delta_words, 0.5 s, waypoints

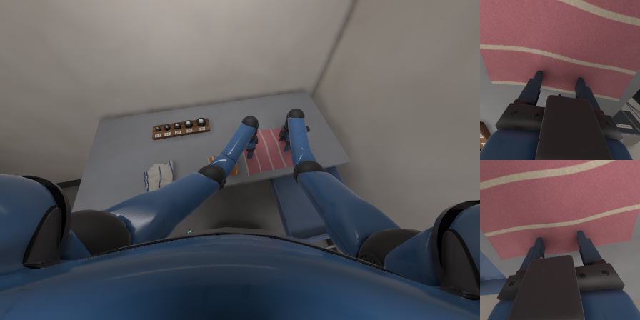R 259 771 545, 0 100 0, -21 0 98, 66. L 46 772 499, 0 100 0, 21 0 -98, 66. Base. Camera 1586, 0 87 50, 100 0 0

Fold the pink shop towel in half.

R down 5 tipaway 0 close 37 L left 1 down 4 near 1 tipaway 1 close 44 B500500500
